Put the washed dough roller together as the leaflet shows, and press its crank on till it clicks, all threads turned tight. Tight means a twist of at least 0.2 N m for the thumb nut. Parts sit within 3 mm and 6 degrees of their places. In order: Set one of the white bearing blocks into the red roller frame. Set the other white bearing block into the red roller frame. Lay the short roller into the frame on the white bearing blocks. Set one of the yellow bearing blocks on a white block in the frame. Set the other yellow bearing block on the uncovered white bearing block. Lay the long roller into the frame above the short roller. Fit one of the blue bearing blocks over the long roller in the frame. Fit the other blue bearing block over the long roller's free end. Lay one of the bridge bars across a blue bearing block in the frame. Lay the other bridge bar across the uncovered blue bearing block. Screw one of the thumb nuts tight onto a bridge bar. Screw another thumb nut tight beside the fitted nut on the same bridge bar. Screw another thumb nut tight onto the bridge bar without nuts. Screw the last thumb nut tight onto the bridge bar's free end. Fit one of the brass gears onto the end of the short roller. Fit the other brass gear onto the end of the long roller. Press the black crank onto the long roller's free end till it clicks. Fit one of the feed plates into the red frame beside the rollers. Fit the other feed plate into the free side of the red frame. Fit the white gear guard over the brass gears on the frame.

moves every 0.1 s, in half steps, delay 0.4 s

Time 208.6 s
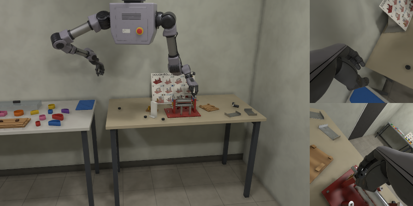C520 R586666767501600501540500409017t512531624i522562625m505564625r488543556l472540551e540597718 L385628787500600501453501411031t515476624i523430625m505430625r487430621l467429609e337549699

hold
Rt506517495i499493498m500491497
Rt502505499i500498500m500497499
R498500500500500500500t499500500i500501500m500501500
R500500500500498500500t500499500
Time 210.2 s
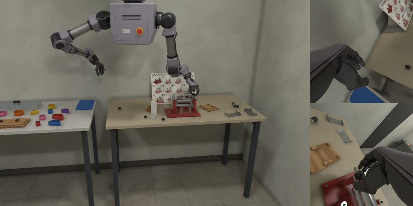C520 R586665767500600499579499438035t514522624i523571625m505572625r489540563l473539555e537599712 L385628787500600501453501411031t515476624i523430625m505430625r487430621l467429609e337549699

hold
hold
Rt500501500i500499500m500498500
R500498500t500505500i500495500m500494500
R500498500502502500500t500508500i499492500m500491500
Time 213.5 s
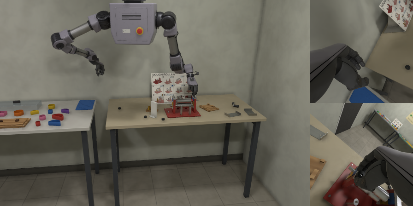C520 R586665768501600500526500403020t517531624i522564626m505568627r488543556l473539552e544595724 L385628787500600501453501411031t515476624i523430625m505430625r487430621l467429609e337549699

R502498502500458498500m500499500r500500504l500500503
R500500500m500499500l500500502
Ri500499500
Rr500500501l500500501
Rt500502500i500497500m500498500
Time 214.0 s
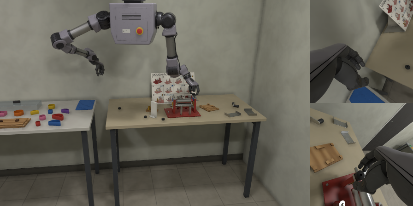C520 R586665768500600500580500440036t515521625i523573625m505572625r489540564l473538558e536600710 L385628787500600501453501411031t515476624i523430625m505430625r487430621l467429609e337549699

R500500500500500502500t500506500i499494500m500495500
Rt500509500i499491500m500492500
R500500500502502500500m500490500
R500500500502504500500t500505500i499493500m500495500
R500500500500504500500t500507498i500495499m500497499
R498502502500504500500t502524491i499487495m500490495r500500498l500500498
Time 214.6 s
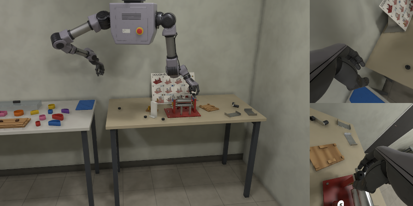C520 R586665767500600500582500442030t515524625i522569626m505570625r489540566l473538560e536600708 L385628787500600501453501411031t515476624i523430625m505430625r487430621l467429609e337549699

R498502500500506500500t505537483i499481492m500483491r500500497
R498500500500512500500t505534485i499482493m500484492r500500497l500500497
R498500500500524502500r500500497
R496500501500538502500t505532485r500500497l500500498
R496500501500552500500t506530486i499483493r500500497l500500498
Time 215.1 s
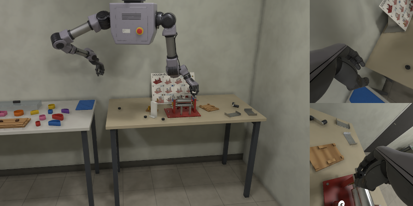C520 R586665768500600500580500440018t515530624i522563626m505564626r489540565l473538559e536600708 L385628787500600501453501411031t515476624i523430625m505430625r487430621l467429609e337549699

R496500501498564500500t507529488i499484494m500484493r500500497l500500498
R496500501498576502500t509528489r500501497l500500498
R494500501498578502500i499486495l500501498
R492500499498554502500m500481491r500501498l500501498
Rt505527489i499487496m500478491r500501499l500501498
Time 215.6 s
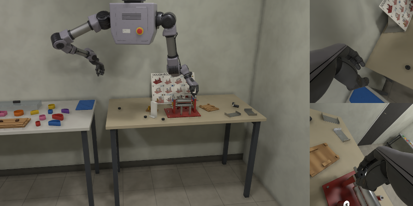C520 R586665768501600501563500422017t511532624i522562625m505565625r489540560l473538555e538598714 L385628787500600501453501411031t515476624i523430625m505430625r487430621l467429609e337549699

R486500500501506504500t503525489i499489496m500478490r500501499
Ri499490496r500501499l500501499
R484502500t503523490i499491496m500480491
Rt502517494i499493498m500484494
Rt500506498i500498499m500494498
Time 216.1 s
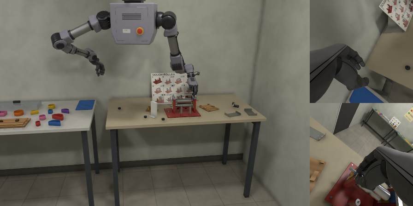C520 R588665768501600500519500402013t516535623i521558624m505567626r488542557l473539552e545594725 L385628787500600501453501412031t515476624i523430625m505430625r487430621l467429609e337549699

R484502500500500502500t500499500i500499500m500499500r500500501l500499500
R486502500500498502500i500500499m500500499
R488502500500496502500m500500499
R490502499500488502500t499500500i500498499m500501500
R492502499500472502500t499498500i500500499m500503500
R492502497500434502500t499492500i501506500m500506500r500499502l500500503
R493502497500402500500t498489500i501509499m500506499r500499505l500499505
